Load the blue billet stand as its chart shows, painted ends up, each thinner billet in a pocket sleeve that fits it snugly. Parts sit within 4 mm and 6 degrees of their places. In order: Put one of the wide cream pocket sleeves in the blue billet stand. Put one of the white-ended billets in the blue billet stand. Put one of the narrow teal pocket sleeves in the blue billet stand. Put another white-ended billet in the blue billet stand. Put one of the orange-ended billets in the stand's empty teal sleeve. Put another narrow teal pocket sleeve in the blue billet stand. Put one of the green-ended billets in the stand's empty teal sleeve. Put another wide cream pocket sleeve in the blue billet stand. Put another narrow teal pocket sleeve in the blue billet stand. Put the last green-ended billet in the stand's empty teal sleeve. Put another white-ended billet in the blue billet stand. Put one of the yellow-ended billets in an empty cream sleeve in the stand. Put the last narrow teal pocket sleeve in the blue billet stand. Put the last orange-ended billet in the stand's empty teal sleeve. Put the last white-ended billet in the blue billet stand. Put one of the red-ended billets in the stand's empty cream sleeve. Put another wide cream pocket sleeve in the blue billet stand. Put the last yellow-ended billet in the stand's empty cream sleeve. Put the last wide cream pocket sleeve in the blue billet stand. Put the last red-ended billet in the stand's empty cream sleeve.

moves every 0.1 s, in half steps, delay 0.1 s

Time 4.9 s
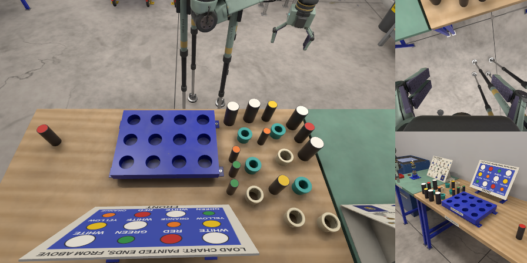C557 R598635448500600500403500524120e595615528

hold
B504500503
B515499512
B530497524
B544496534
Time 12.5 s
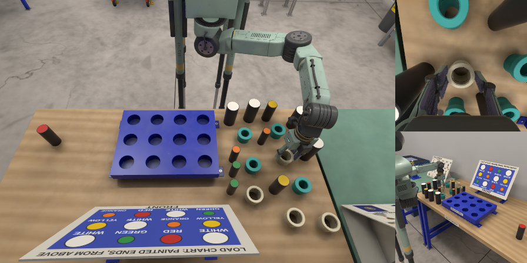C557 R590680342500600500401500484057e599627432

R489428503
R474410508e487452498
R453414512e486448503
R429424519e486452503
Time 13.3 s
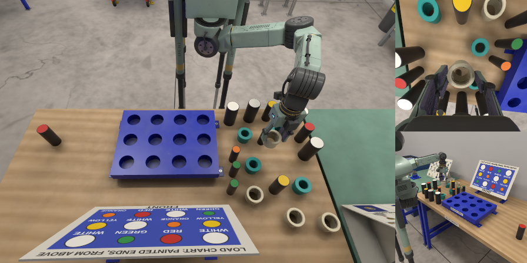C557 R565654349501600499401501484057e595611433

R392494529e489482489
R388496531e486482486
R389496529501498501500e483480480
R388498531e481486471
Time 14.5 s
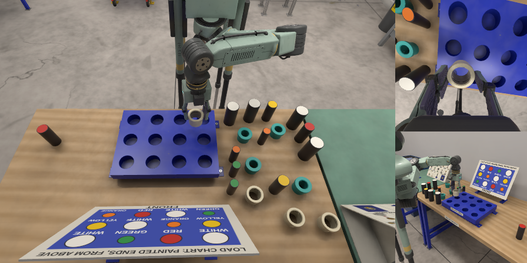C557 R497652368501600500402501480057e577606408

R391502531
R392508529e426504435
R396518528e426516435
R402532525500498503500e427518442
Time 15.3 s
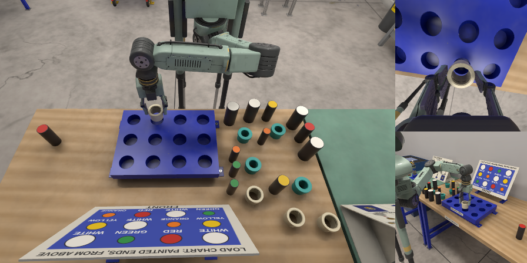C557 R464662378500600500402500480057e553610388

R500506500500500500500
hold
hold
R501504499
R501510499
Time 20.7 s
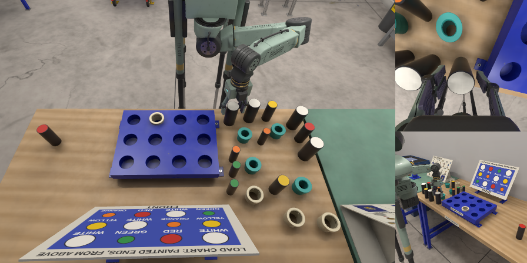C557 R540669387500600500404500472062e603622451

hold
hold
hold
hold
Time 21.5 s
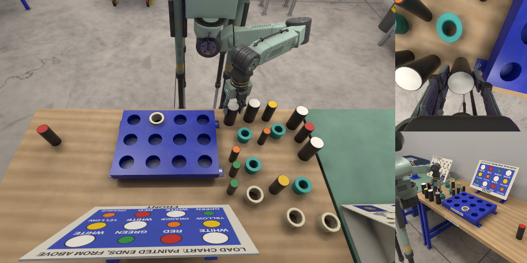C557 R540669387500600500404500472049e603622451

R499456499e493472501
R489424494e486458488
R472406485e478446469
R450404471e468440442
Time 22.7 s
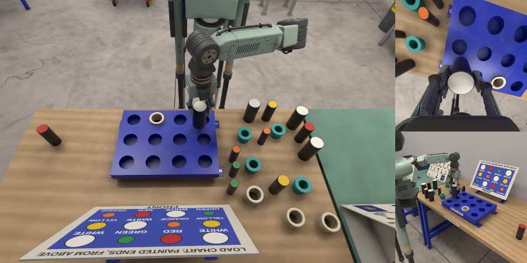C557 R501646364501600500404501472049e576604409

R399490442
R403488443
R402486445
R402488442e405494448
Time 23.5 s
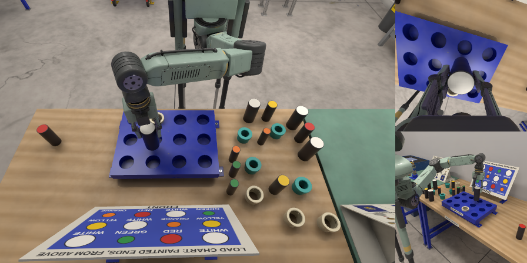C557 R459646340501600501404501471049e536605384

R406500443e389512477
R422508454e407516484
R444514468e436516492
R472512483e468514495
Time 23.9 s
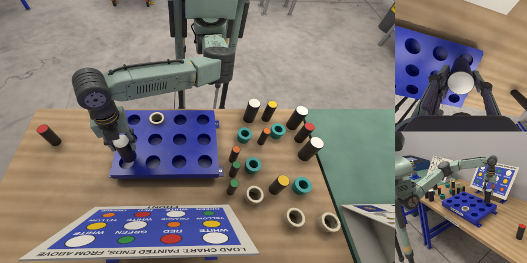C557 R443650331500600501404500471049e516609380

Re487506498
hold
hold
hold
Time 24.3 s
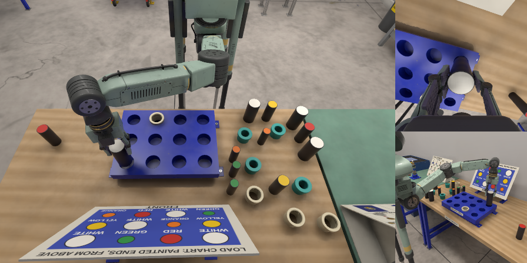C557 R442651330500600500404500471049e515610379

hold
R501486504
hold
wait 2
R500494503
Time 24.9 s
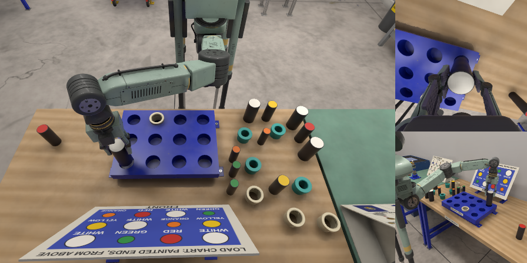C557 R442651330500600500404500471049e515610379

R500500503497500500500e504498501
R500504503e506500500
R501504501e507502502
R501504501e503502500
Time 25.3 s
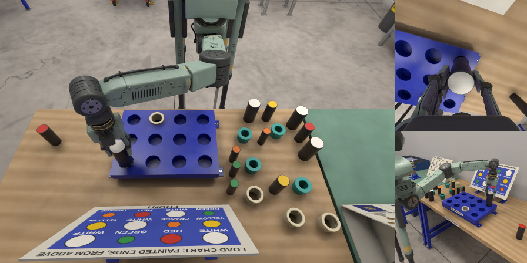C557 R441654330500600499404500471049e516611379

R501506501e503504500
R501516501e506508497
R501526501e507512496
R501520501e506510497
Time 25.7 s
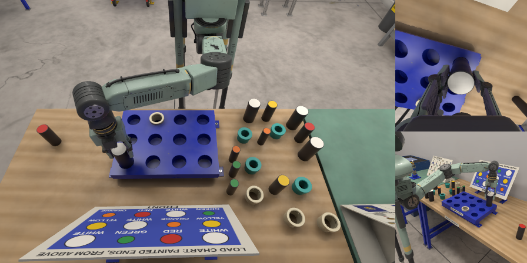C557 R442660330500600499404500471049e517613378

R500506503e501504499
R500492503e501500501
Re499498501
hold
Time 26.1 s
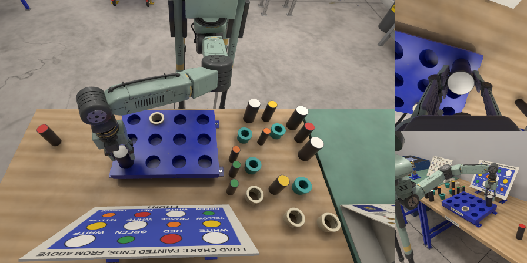C557 R442662330500600499404500471049e518614378

hold
R500500503500500500526
R500498503
R501496501
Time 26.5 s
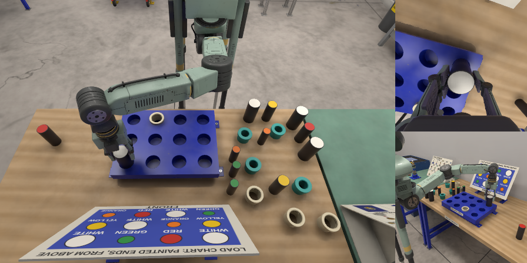C557 R442661331500600499404500472053e518614378

R501494499
R501478499e494484506
R501458501
R510446504
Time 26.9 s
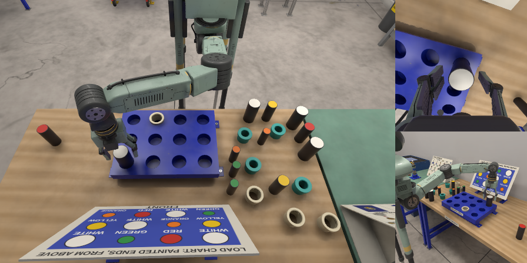C557 R442657330500600499404500471075e517611379

R521450507500498500500
R548466515500496500500
R573478524500494500500e576478515
R593490530501492499500e596482521
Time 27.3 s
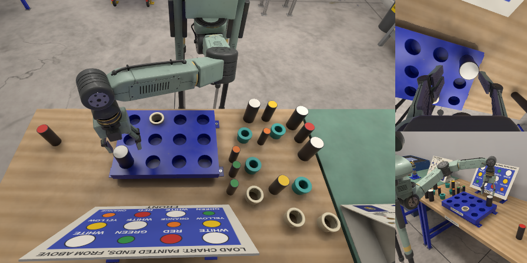C557 R451649333500600498405500469075e526607381

R598498533503492500500e601488527
R601504533503492500500e604494533
R601506533503490500500e598496538
R604508533501488499500e597498543
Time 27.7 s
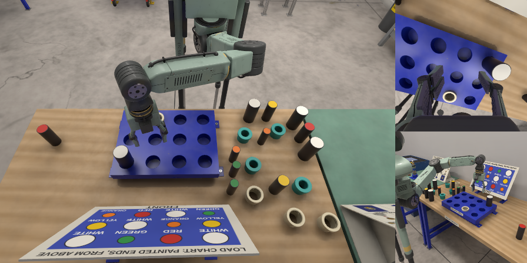C557 R471649340500600499407499463075e547605388

R603510534501488499500e593502547
R603510534503488500500e588504551
R603510534503488500500e585506556
R601508533501488499500e580506559
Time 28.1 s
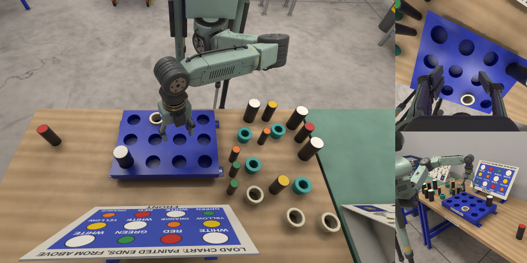C557 R492651347500600499411499455075e566606398

R603510534501486499500e577508565
R603510534503486500500e574512568
R603510534503488500500e568514570
R603508534501488499500e563512573
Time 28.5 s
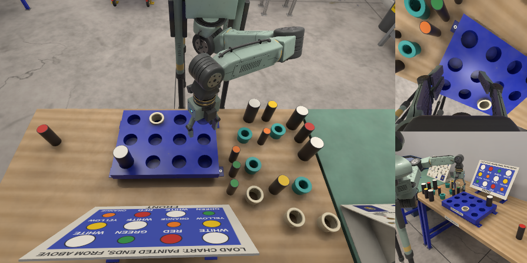C557 R514653354500600499415499447075e581608412

R601510533501488499500e557516573
R601508533501488499500e553518574
R601510533501490499500e547518574
R598508533501492499500e541518574
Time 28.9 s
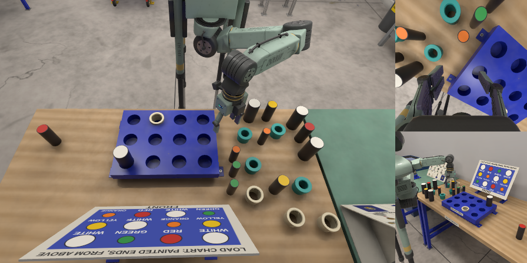C557 R535655360500600499420500440075e593611428

R596508533501492501500e534518573
R586508528
R566506522501496499500
R537504512
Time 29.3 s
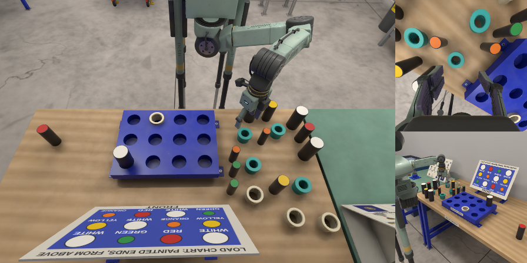C557 R552656366499600500422499437075e599616441

hold
hold
hold
hold
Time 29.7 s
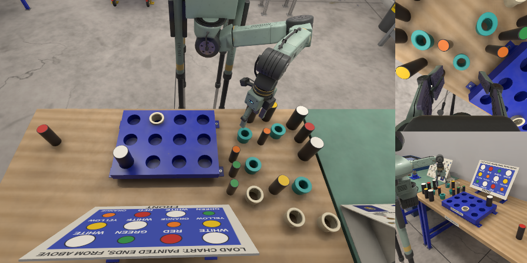C557 R554656367500600500422500437075e599616442

hold
R499502499
hold
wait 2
R500520497
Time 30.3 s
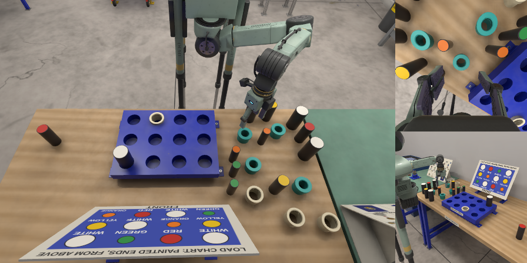C557 R554657366500600500422500437075e599616442

R500542497
R501566499
R501576501e510532504
R500578500e510532504
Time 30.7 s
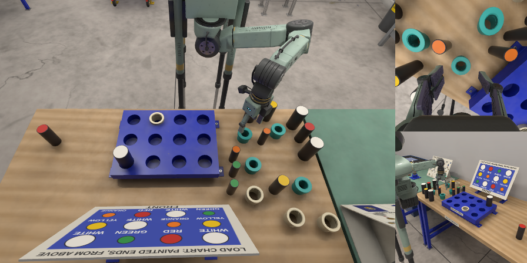C557 R554669366500600500422500437075e601622442

R500568500e508532503
R500552500e507524504
R500534500
R500516500
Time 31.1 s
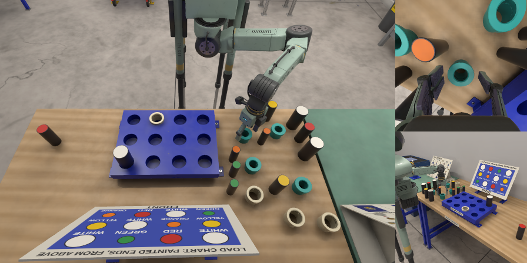C557 R554680366500600500422500437075e602627442

hold
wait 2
R500500500500500500473
hold
hold
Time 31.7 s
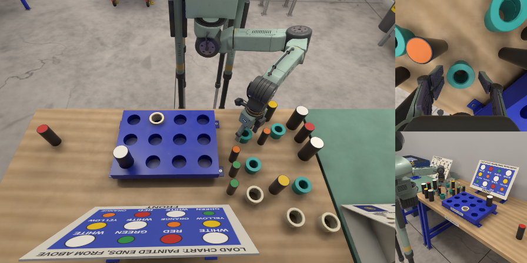C557 R554681366500600500422500437073e602627442

hold
hold
hold
hold
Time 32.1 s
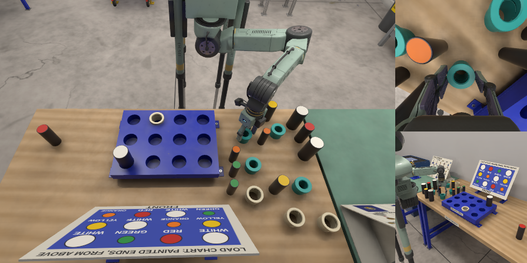C557 R554681366500600500422500437058e602627442

hold
hold
hold
R500484500
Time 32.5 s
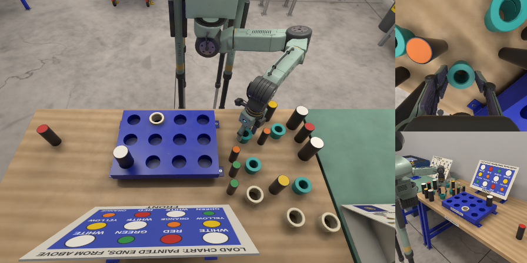C557 R554681366500600500422500437057e602627442

R499456501
R484432501
R462424504
R435430505500500500500e479452470
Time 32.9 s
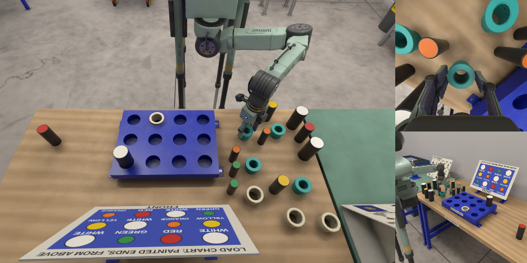C557 R552671366500600500423500437057e601622440

R412444507e474452461
R395460510e468456450
R391476511e466468441
R390484510e463470439
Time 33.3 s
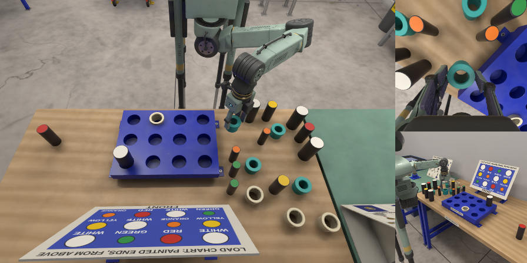C557 R533661368501600500423500437057e594613431

R385488511e454468436
R385490511e453486426
R387492510e449504416
R387494510
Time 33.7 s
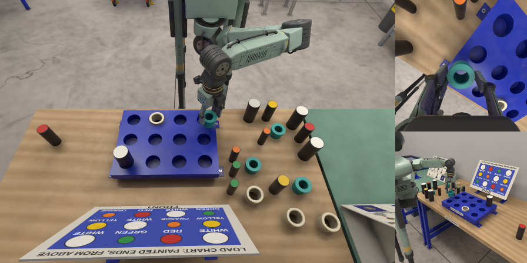C557 R510658371501600500423501437057e584609415

R384494510e432498418
R384492510e425504417
R387492510
R388492511
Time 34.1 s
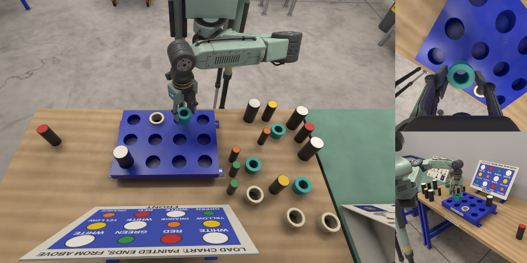C557 R486657373501600500423501437057e568608399

R388492511e408506433
R385496511e402512436
R387500510
R387506510
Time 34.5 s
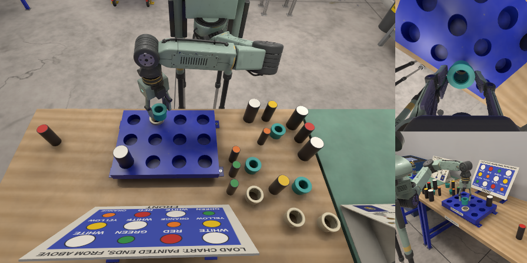C557 R463656375501600500423501437057e548608387

R392516510
R415528507
R443536505e452506485
R472530502
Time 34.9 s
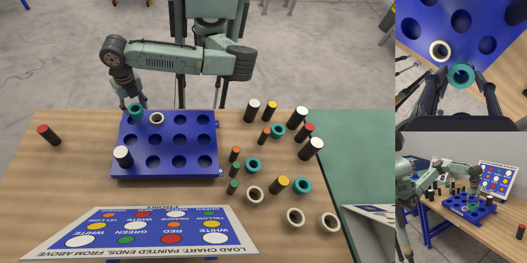C557 R442660377501600500423501437057e531608381

R492516500
hold
hold
hold
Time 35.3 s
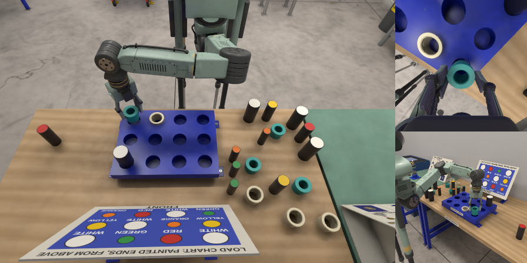C557 R440663377500600500423500437057e530609381

R501506499
R501512499
R501516499
R500516500
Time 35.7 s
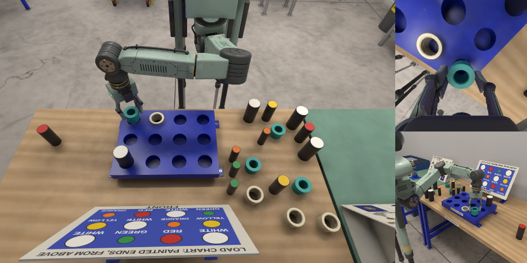C557 R441664377500600500423500437057e531610381

R500516500
R500518500
R500528500
R500538500
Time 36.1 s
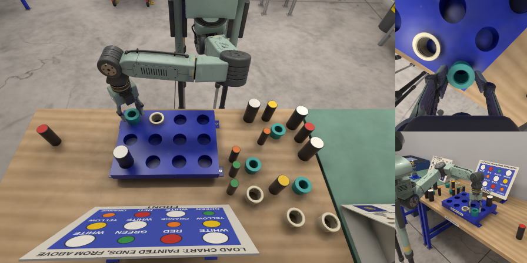C557 R440668377500600500423500437057e531612380

R500532500
R500516500
hold
hold
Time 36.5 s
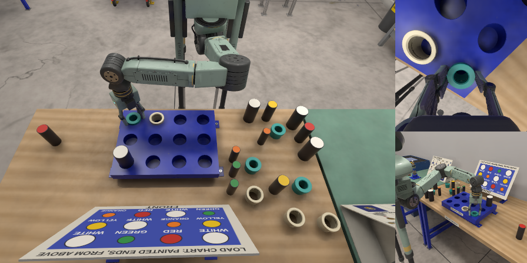C557 R440673377500600500423500437057e531614379

R500502500500500500515
R500500500500500500514
hold
R501492501
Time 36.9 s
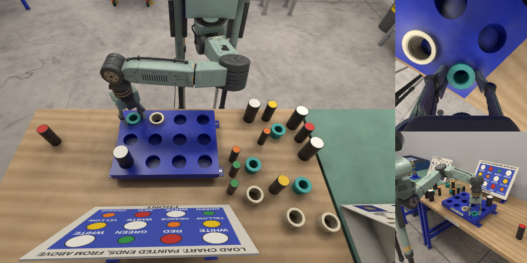C557 R440673377500600500423500437065e531614379

R506478500
R513462502e513478510
R538458505e537476518
R568464510500498500500e566482525
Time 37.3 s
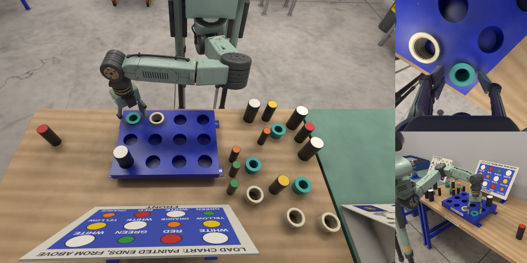C557 R442668377500600500422500437071e534611381

R595474511e591492531
R607480513500498500500e603498540
R612486514501496499500e605504545
R616490516e605510554
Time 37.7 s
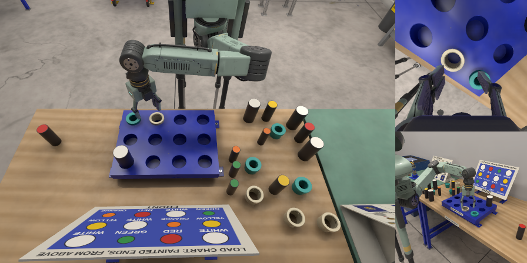C557 R462663380499600499424499436071e555610389

R616492516501496499500
R613494516501496499500
R616494516501496499500
R614494515501496499500
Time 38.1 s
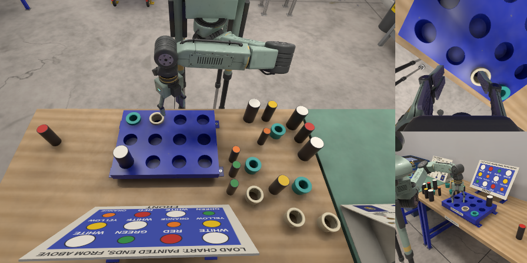C557 R485661383500600499425499433071e576615402

R616494516501496499500e586530586
R616494516501496499500e578508603
R614494517501496499500e570498616
R613492516501494499500e557490623
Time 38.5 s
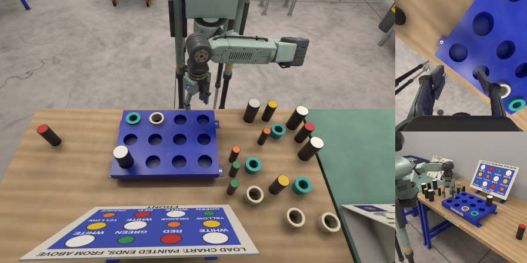C557 R509660386499600499427499431071e593618422

R614494515e548494624
R614494515501496499500e535490622
R614494515501496499500e525494618
R614492515500496497500e515490616
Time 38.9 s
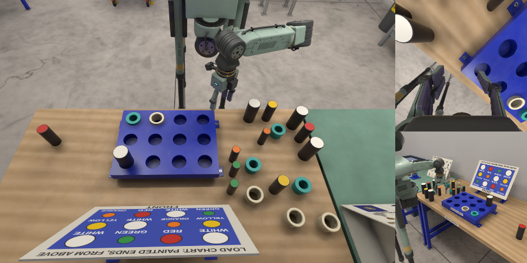C557 R532658389499600500430499429071e601617448

R613492516e505490606
R612492514501496499500e503498592
R595494514e496492576
R575496508e492484558
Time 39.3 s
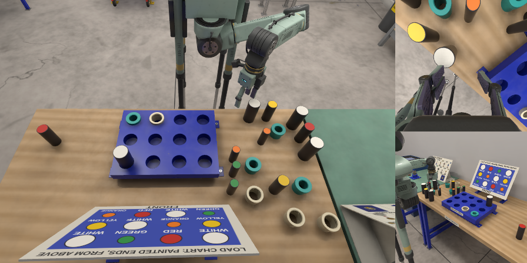C557 R555657392499600500431500427071e602616468

R542498503
hold
R501500499
R500500500
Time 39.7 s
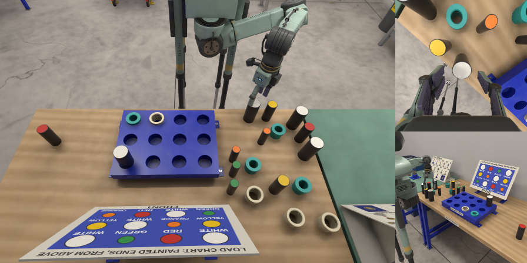C557 R563656393500600500431500427071e601615472

R500502500499500499495
R499516499
R497534497
R499548499
